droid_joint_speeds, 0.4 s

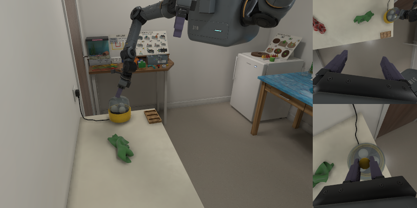R joints 20 83 -72 111 -24 -43 -44, 324 -494 180, 32 -27 -91, -64 -77 0, 28. L joints 129 33 -89 129 -70 36 -25, 320 41 643, 1 -23 -97, -68 -71 16, 94. Torso joints 765. Base. Camera 927 675 760, -55 -70 -45, -78 62 -1

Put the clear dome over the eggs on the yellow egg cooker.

[-0.03, -0.08, -0.02, -0.10, 0.09, 0.01, -0.07, 1.00, 0.00, 0.00, 0.00, 0.00, 0.00, 0.00, 0.00, 0.00, 0.000, 0.000, 0.000, 0.000]
